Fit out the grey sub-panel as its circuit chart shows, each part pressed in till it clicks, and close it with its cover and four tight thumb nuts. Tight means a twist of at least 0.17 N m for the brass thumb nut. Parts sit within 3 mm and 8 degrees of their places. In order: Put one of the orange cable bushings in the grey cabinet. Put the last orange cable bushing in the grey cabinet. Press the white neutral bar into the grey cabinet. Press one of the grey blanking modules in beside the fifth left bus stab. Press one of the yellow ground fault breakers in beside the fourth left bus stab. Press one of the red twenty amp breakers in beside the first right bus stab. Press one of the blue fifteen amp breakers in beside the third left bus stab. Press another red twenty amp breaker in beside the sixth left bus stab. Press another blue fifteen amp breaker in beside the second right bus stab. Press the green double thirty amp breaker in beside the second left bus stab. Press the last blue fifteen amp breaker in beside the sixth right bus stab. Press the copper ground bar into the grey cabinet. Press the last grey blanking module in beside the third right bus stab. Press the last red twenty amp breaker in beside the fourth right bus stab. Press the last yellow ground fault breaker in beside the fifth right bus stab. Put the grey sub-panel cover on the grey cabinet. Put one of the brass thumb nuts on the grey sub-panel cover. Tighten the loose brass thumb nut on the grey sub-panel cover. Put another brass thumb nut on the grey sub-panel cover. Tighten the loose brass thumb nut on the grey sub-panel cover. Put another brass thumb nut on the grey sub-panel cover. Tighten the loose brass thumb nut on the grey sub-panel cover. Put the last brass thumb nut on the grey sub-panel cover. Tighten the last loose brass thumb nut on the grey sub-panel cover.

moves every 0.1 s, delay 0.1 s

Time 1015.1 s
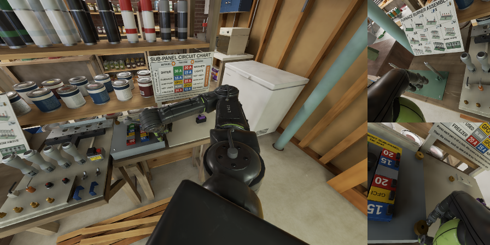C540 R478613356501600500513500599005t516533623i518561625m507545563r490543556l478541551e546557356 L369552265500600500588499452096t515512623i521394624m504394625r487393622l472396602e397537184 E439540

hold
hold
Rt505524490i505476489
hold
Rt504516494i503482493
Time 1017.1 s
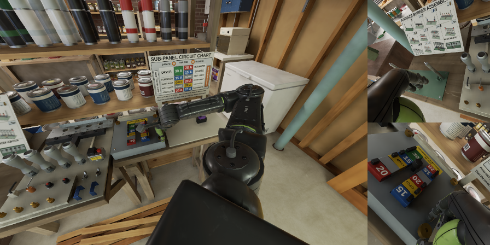C540 R477613356501600500440500580018t515525624i514573626m506543574r490541564l478539558e567553348 L369552265501600500588499452096t515512623i521394624m504394625r487393622l472396602e398537184 E439540

R500499499500466501500i501496499
R500499499500479501500
R500498499500491501500r500499501
hold
Ri499500500
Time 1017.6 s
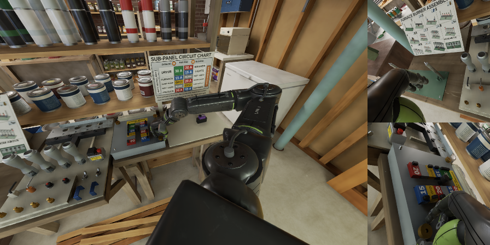C540 R477613356500600500409500541016t515525624i516569625m506543574r490541566l479539559e575550343 L369552265501600500588499452096t515512623i521394624m504394625r487393622l472396602e398537184 E439540

hold
hold
hold
R501500498
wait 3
Rt500505500i500494500
R500499498t500502500i500497500
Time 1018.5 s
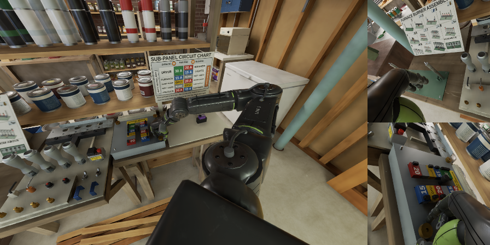C540 R477613356500600500409500541016t515525624i515569625m506543574r490540566l479539559e575550343 L369552265501600500588499452096t515512623i521394624m504394625r487393622l472396602e398537184 E439540

Rt501513497i502487497m500500498r500501498l500500499
Rt502524492i504477491m500500497r500500497l500500497
Rt503530488i505470487m500500497r500500497
Rm500500497r500500497l501500497
Rm500500497r500500497
R500498498500504500500m500500497r500500497l501501498
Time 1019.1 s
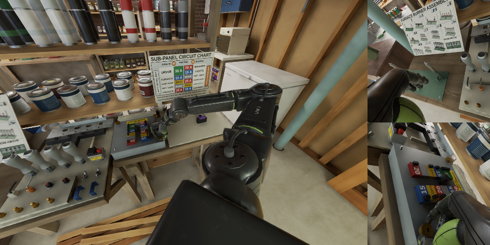C540 R477613356500600500409500541007t515531623i517564625m506543571r490540563l479539556e575550343 L369552265501600500588499452096t515512623i521394624m504394625r487393622l472396602e398537184 E439540

R500498498500509500500m500500497r500500497l500501498
R500499499500515500500
R500499499500518500500t504528488m500500497r500501497l500500498
R501499499500520500500
R501499499500520500500t507528488m500500497l500501498
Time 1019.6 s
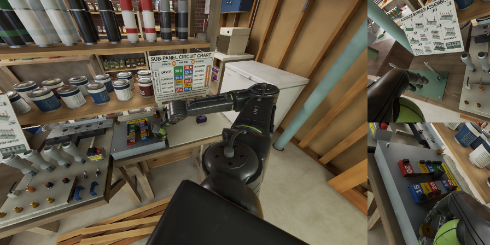C540 R477613356500600500419500558007t513531623i518563625m506544566r490540559l479540553e573550344 L369552265501600500588499452096t515512623i521394624m504394625r487393622l472396602e398537184 E439540

R501499500500516500500
R501499500500512499500t511528488m500501498r500501499
R501499500500507499500
hold
Rt514529488m500501500r499501499
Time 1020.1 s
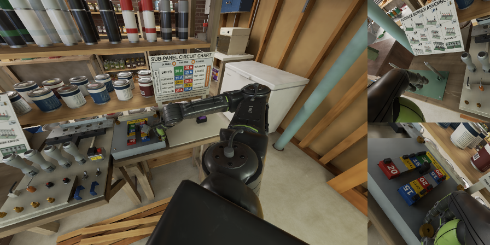C540 R477613356500600500437500577007t509532623i519562625m506544563r490542557l478541551e569552347 L369552265501600500588499452096t515512623i521394624m504394625r487393622l472396602e398537184 E439540

hold
R502499499501501500500
R502498499500504500500t515530487i502473488r500501500
R501498499500506500500
R501498500500507499500
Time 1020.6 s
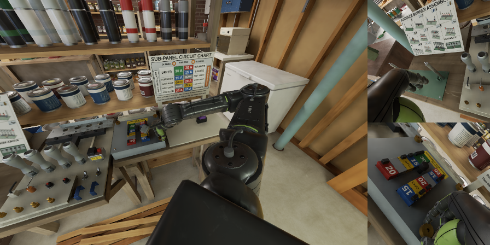C540 R477613356499600500439500579008t510531623i517563625m506545563r490543556l478542551e569552347 L369552265501600500588499452096t515512623i521394624m504394625r487393622l472396602e398537184 E439540

R502498499500507499500t517530487i504474489
R502499499500505500500
hold
hold
hold
